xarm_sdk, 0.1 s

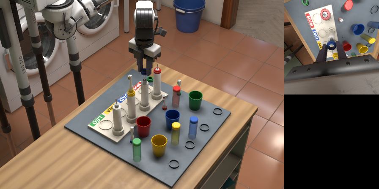R 642 22 217, 0 1 -100, 100 -2 0, 29. Base. Camera 1347 -955 1151, -45 61 -66, 81 59 -1
arm.set_servo_cartesian([642.1, 21.5, 217.2, 180.0, -0.3, 89.0])
arm.set_gripper_position(224)
base.move(0.0, 0.0, 0.0)

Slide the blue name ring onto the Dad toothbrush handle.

arm.set_servo_cartesian([642.1, 21.5, 208.2, 180.0, -0.3, 89.0])
arm.set_gripper_position(190)
base.move(-0.1, 0.2, 0.0)
